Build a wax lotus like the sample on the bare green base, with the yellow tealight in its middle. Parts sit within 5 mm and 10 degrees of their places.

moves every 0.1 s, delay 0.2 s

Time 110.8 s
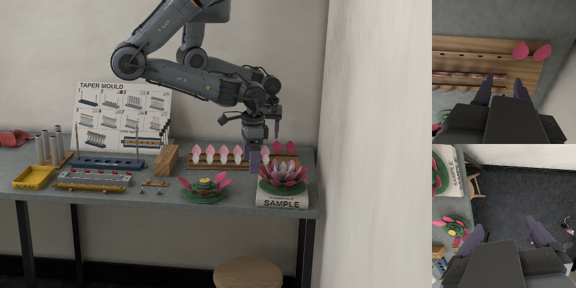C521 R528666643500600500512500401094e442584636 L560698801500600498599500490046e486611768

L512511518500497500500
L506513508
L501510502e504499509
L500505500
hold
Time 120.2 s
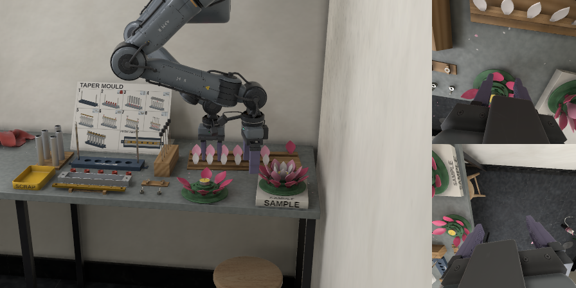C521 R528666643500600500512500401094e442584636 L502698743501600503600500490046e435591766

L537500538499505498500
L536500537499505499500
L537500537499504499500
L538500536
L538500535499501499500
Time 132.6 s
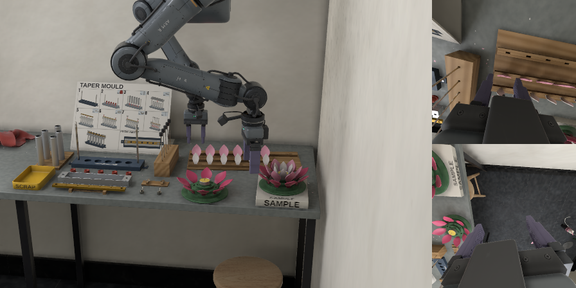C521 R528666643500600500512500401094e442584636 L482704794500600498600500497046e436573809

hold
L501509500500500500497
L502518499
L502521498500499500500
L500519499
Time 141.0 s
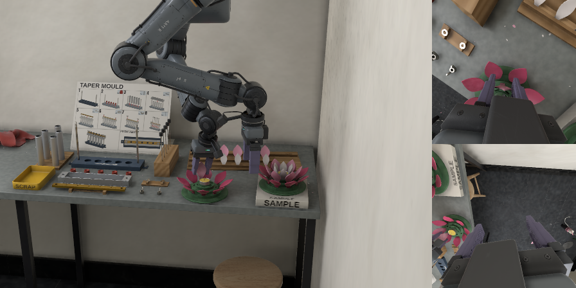C521 R528666643500600500512500401094e442584636 L488709729481596521594511533037e459604777

L501502500
L502502499
L503502499
L503501500
L502502501497500496500
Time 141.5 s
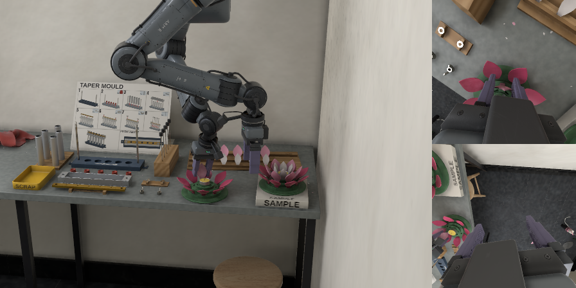C521 R528666643500600500512500401094e442584636 L489710729482596520594511533037e459604776

L500503502495500492500e491494513
L496504503494500490500
L496505502494500491500
L497504501494500494500
L498503500496500498500
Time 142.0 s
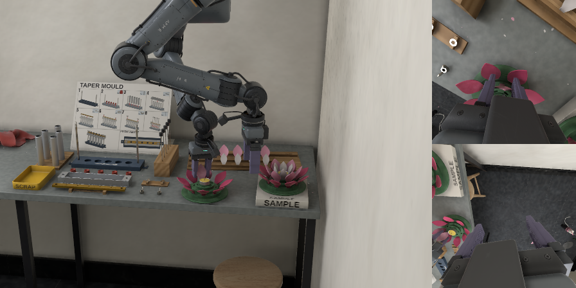C521 R528666643500600500512500401094e442584636 L488712730495599512595501532037e455601781

hold
hold
L499501499499500500510
L499501500499500500506
hold
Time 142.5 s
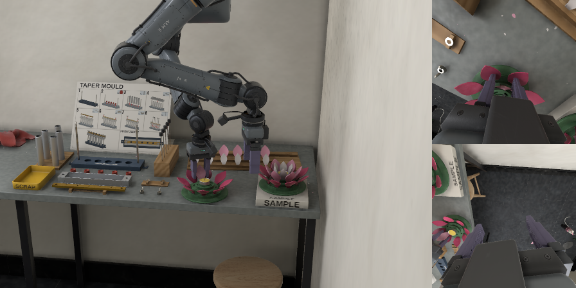C521 R528666643500600500512500401094e442584636 L488713730497600508595500532037e453600782

hold
L500499500
L500492500
L500482500
L502472503e499495517
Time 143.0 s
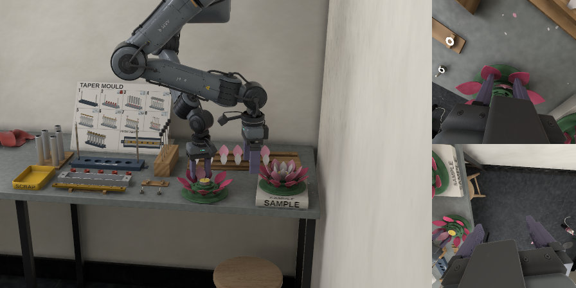C521 R528666643500600500512500401094e442584636 L488710730497600508595500532043e452600783

L503467508500501500500e500493524
L506475527500502500500e495486529
L509487544499503501500e487479530
L511495552498506501500
L512498553498508500500
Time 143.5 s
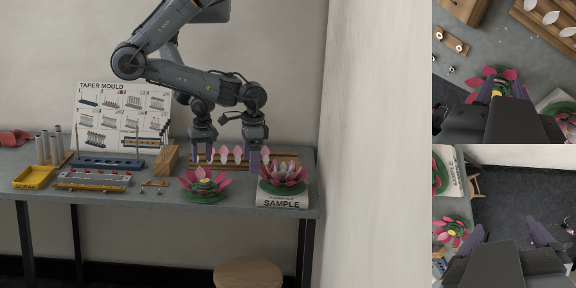C521 R528666643500600500512500401094e442584636 L490699740497600507595501530043e449593796

L510500553497510499500
L508500554496511499500e494479524
L505500554496511499500e501480527
L504501552497510499500e505481527
L502502548498509499500e507483525
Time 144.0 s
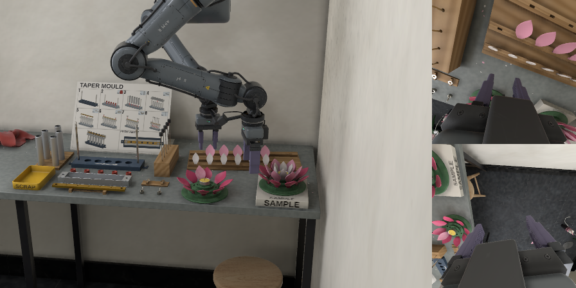C521 R528666643500600500512500401094e442584636 L495698770499600502599501511043e444581810

L501503544498507499500
L502506536498505500500
L502510527499504500500
L502513514
L501513505
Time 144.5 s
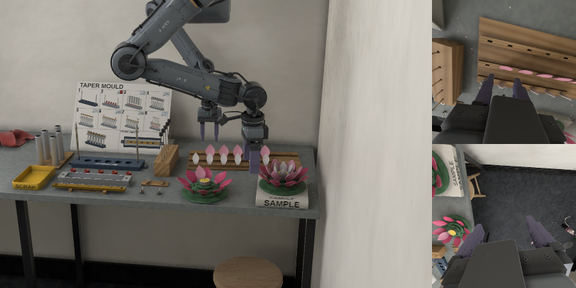C521 R528666643500600500512500401094e442584636 L497701792500600498600500499043e448575819

L501508500
hold
L500500501
hold
hold
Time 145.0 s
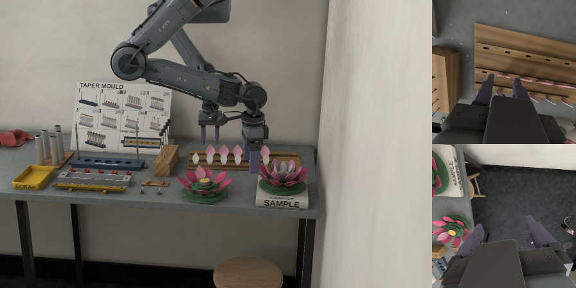C521 R528666643500600500512500401094e442584636 L497704793500600498600500498043e449577818

hold
L500509500
L500518500
L501521498
L501519499
L500515500
L500510500
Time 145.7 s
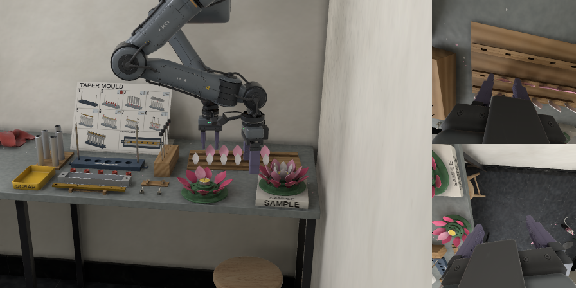C521 R528666643500600500512500401094e442584636 L497712793500600498600500498043e451583813

L500505500
L500501500
hold
hold
L500500500500500500490
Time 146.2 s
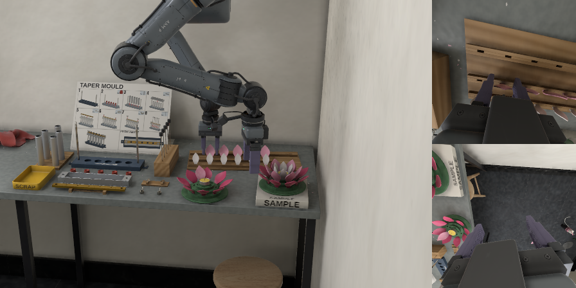C521 R528666643500600500512500401094e442584636 L497715793500600498600500498043e452585812

hold
hold
hold
L500498500
L500491500e500493507
L500483500
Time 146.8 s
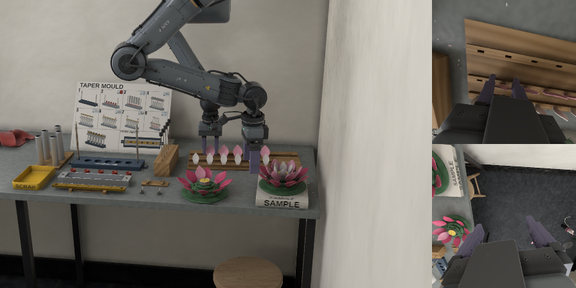C521 R528666643500600500512500401094e442584636 L497715793500600498600500498037e451585812

L500473500
L499465498500501500500
L501459490500504501500
L503459480501508501500e499482515
L505472464503513502500e503499504
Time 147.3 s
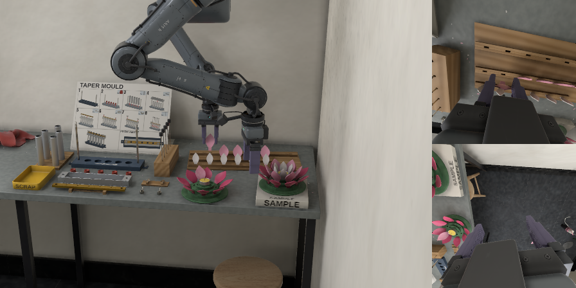C521 R528666643500600500512500401094e442584636 L497699791500600499600500496037e448575820

L506488453504517502500e506517490
L507497446504520502500e510525484
L507499446505521501500e518527485
L506500448506520500500e525528486
L503500450507519500500e531530485
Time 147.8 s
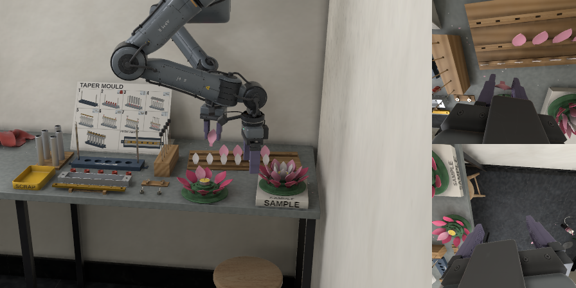C521 R528666643500600500512500401094e442584635 L500691767497600507593505464037e453582816

L500500451506516499500e538531482
L499499451505513499500e546532478
L499499453505510499500e550530474
L499500457504507499500
L499500463503505499500
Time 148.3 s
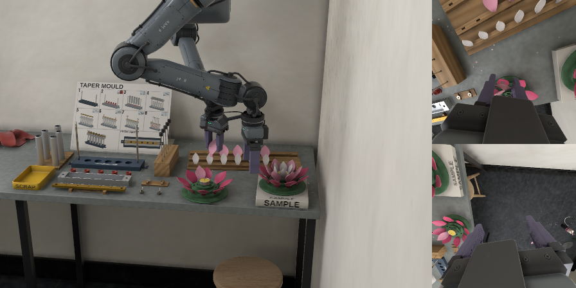C521 R528666643500600500512500401094e442584635 L501691737503598519579509440037e475599805

L500500469502505499500
L501504481
L500509492500501500500
L498508499
hold
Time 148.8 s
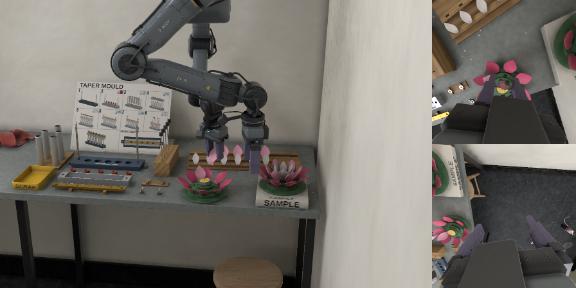C521 R528666643500600500512500401094e442584636 L501694726505598521576510435037e486605794

hold
hold
hold
hold
L501509500500500501500
L502518500
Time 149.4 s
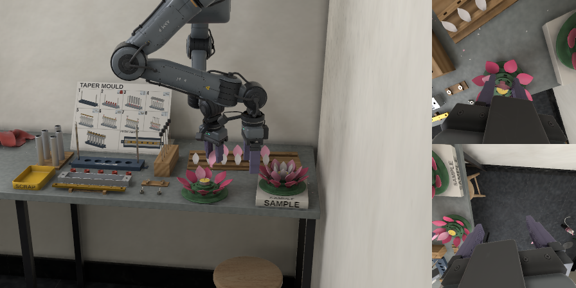C521 R528666643500600500512500401094e442584636 L502694726505598521576510435037e485605794

L502523499499500500500
L502524500
L500521501499500500500
L500516500
L500511499
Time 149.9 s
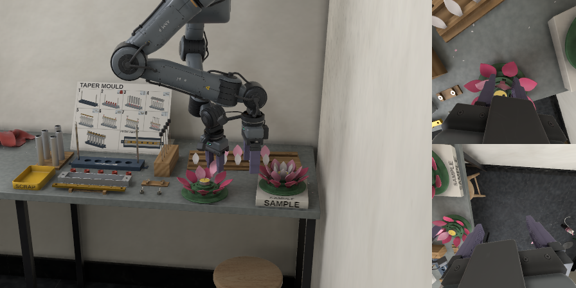C521 R528666643500600500512500401094e442584636 L502706726504598520575511435037e478607788

L500507500
L500505500
L500503499
L501502498
L501501498
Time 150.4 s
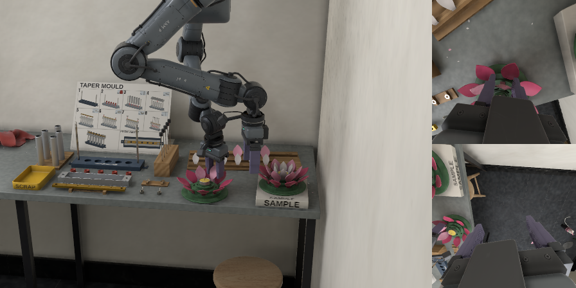C521 R528666643500600500512500401094e442584636 L502710726504598520576510435037e477607785

L501500498
L501500498
L500502500495500501500
L500503503490500501500
L500504505489500501500
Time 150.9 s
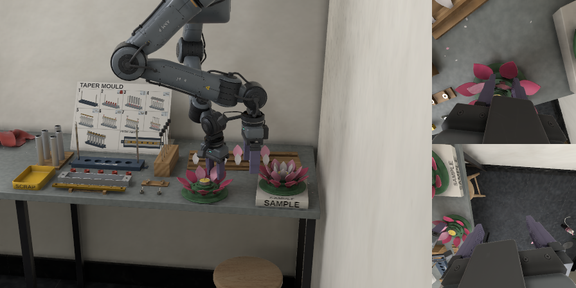C521 R528666643500600500512500401094e442584636 L503710725503598517575509435037e475607785

L499505505490500501500
L499505503492500502500
L498505502496500502500
hold
hold
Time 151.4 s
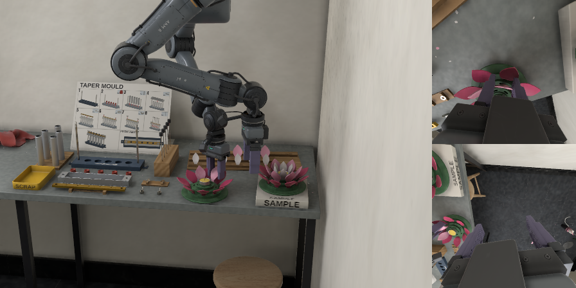C521 R528666643500600500512500401094e442584636 L503712727501600501576500435037e466603790

L497503499500500501500
hold
hold
L499497500
L500492500501500500500
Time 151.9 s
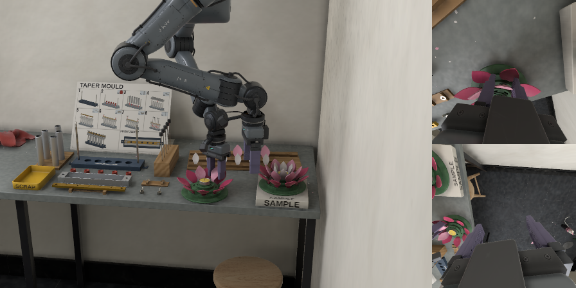C521 R528666643500600500512500401094e442584636 L503712727501600501576500435037e466603790

L501492500506500497500
L500494499512501495500
L498495498515501495500e535511489
L498495499515501495500e539511484
L499495500515501495500
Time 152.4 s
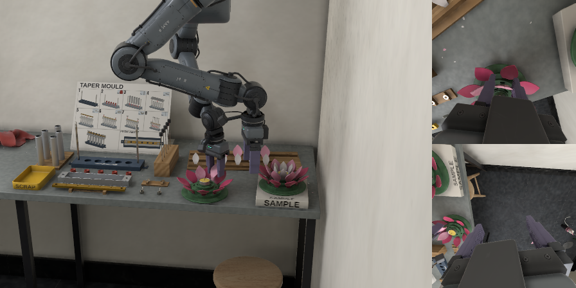C521 R528666643500600500512500401094e442584636 L503708727506599516575506434037e475606788

L499495500514500495500
L500497500509500497500
hold
L500500501501500500500
hold
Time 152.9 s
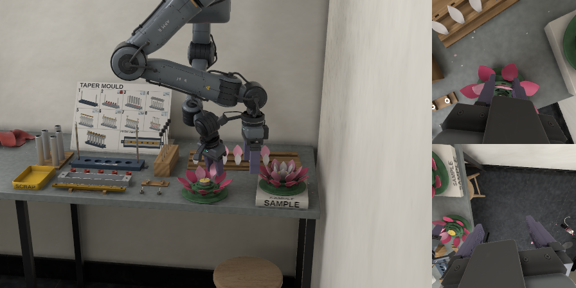C521 R528666643500600500512500401094e442584636 L503706727513593534575513436037e488609780

hold
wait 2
L499500499
hold
L499500500
hold
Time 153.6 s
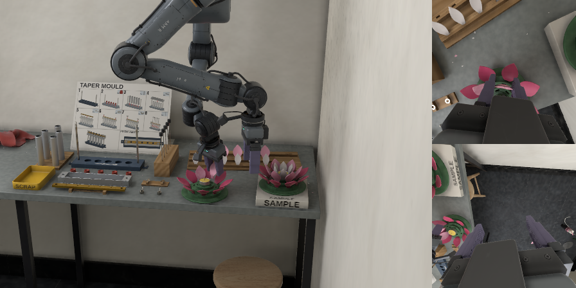C521 R528666643500600500512500401094e442584636 L502706727513593534575513436037e488609780

hold
hold
L500504499499500501500
L501509499498499502500
L500510500
L500508500499500501500
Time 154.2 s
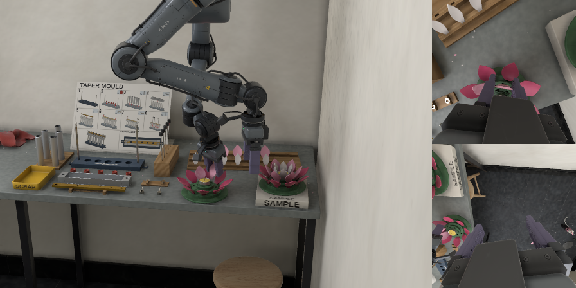C521 R528666643500600500512500401094e442584636 L502708727512594533576513436037e486609779

L500506500
L500504500
L500503499
L500502498
L499502498
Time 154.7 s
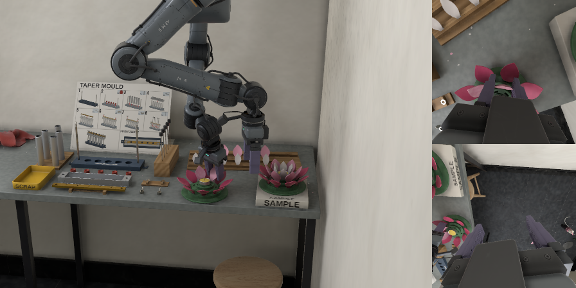C521 R528666643500600500512500401094e442584636 L503711726511594532576514436037e484609778

L500502498499500500500
L500503500495500500500
L500504502491500500500
L499505505489500501500
L499505505489500501500
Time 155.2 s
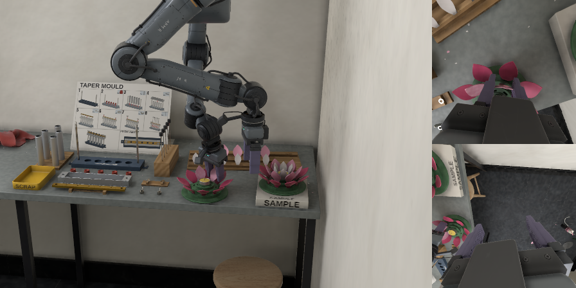C521 R528666643500600500512500401094e442584636 L503712726511596526576509435037e480609781

L499504504492500502500
L498504504496500502500
L498503504499500502500
hold
L498503503
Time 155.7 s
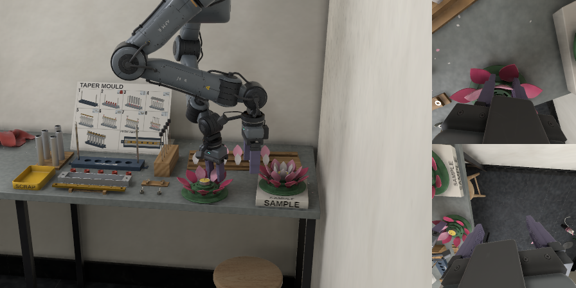C521 R528666643500600500512500401094e442584636 L503713727509599512575502434037e474606787

hold
L498502503
L499497502
L499492500501500500500
L499492500505500497500
L500494500509500496500
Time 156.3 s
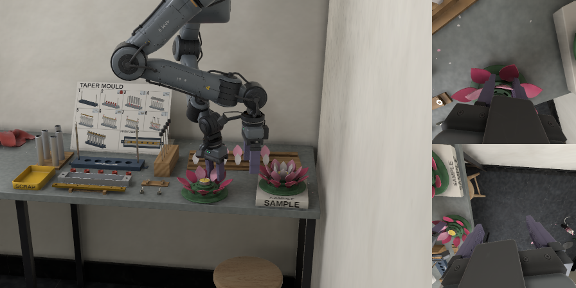C521 R528666643500600500512500401094e442584636 L503711727509599513575502434037e474606788

L501495500512500495500
L500495500512501495500
L499495501512501495500
L499495501513500495500e527506473
L500495501513500495500
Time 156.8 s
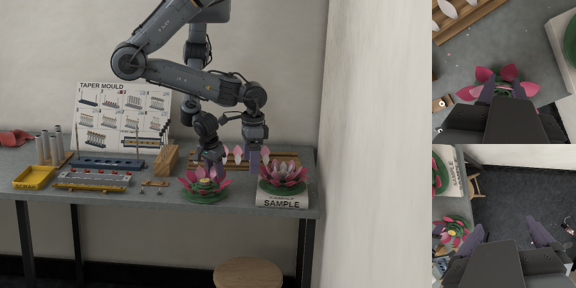C521 R528666643500600500512500401094e442584635 L502708727518593532575509434037e486609778

L501495501511500495500
L500497500507500497500
L500499500
hold
hold
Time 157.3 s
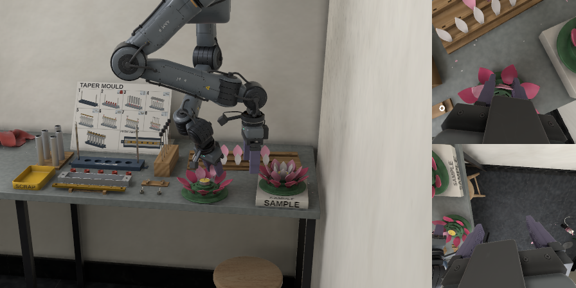C521 R528666643500600500512500401094e442584636 L503706727524585546576514436037e494611768

L499505499498499502500
L500510499496499504500
L500510501
L500509501
L500506499
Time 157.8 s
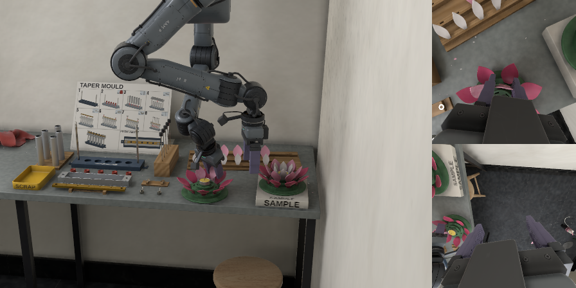C521 R528666643500600500512500401094e442584636 L503710727520588544576515436037e490611770

L500505499
L501505500
L501504499
L501503499
L501503500499500500500
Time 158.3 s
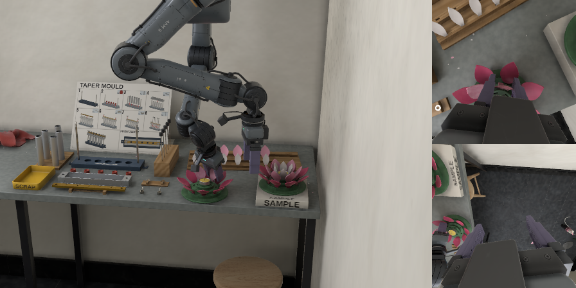C521 R528666643500600500512500401094e442584636 L503711726520588544576514436038e488611768

L501503502495500500500
L501504504490500500500
L501506505489500501500
L500507506489500501500
L500505503492500501500
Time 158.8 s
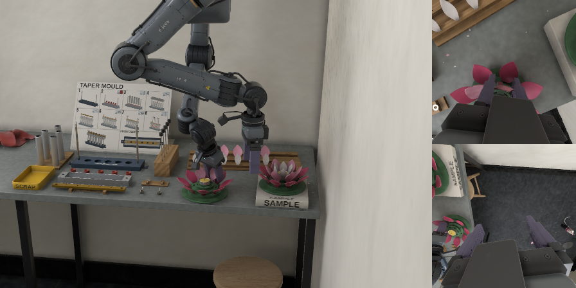C521 R528666643500600500512500401094e442584636 L503713727519592533576508435038e484610775

L500503502496500502500
hold
hold
L500497501
L499492500501500500500
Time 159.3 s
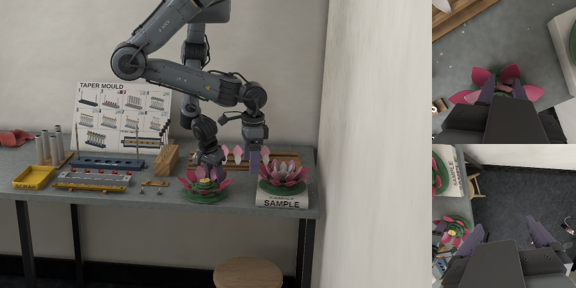C521 R528666643500600500512500401094e442584636 L503713727518595526576503435038e481609780

L499491500506500497500
L499493499511500495500
L501495499514500494500
L501495501515500493500
L500494501514501493500
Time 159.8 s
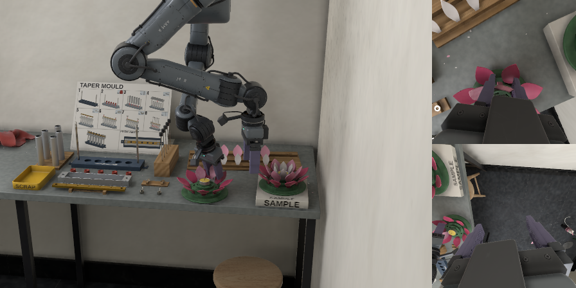C521 R528666643500600500512500401094e442584636 L503710727524589538576508435038e487611772

L500494500513501494500e511500467
L502496500508500496500e507499480
hold
hold
hold
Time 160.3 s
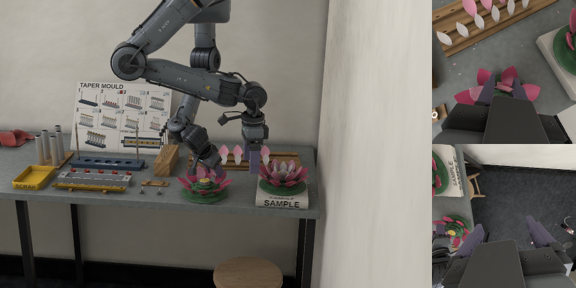C521 R528666643500600500512500401094e442584636 L503707727532579553576512437038e492611759

hold
Le506500504
Le511500508
Le512499510
L499500500e511499510
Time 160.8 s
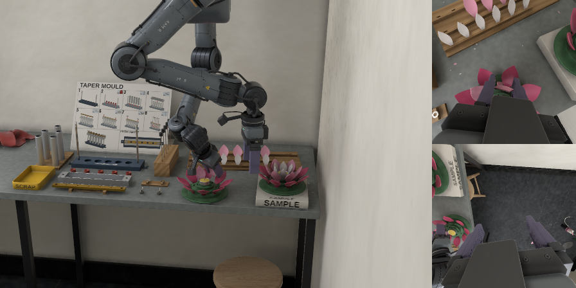C521 R528666643500600500512500401094e442584636 L503707728532579553576512436038e494611760

Le510499509
Le509499509
L500501500502500499500
L501502501507501495500e499500483
L501503501512501491500
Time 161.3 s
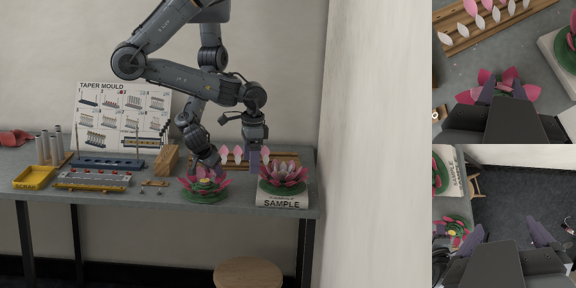C521 R528666643500600500512500401094e442584636 L503708728533577554576512437038e499610764

L502502501513502489500
L502502501511502490500
L502505501
L501507500
L500506500
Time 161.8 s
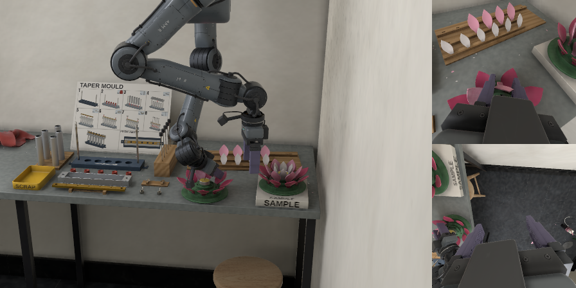C521 R528666643500600500512500401094e442584635 L504709728545560566577512437038e491609747

L500504500
L502503500
L503502500
L503502499
L503502499498500499500
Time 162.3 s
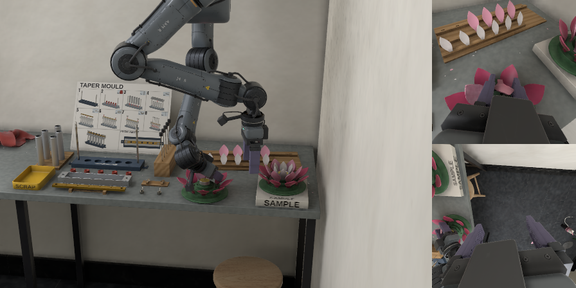C521 R528666643500600500512500401094e442584636 L503711728545560566577513437038e489609745

L503503501493500500500
L502505504490500501500
L502506507489500501500
L502506507490500501500
L504505507493500501500
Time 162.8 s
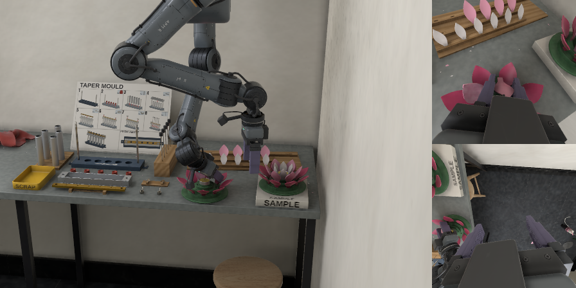C521 R528666643500600500512500401094e442584636 L503712727544569558577505436038e493610752

L503503505497500501500
hold
hold
L501497503
L500492501501500500500
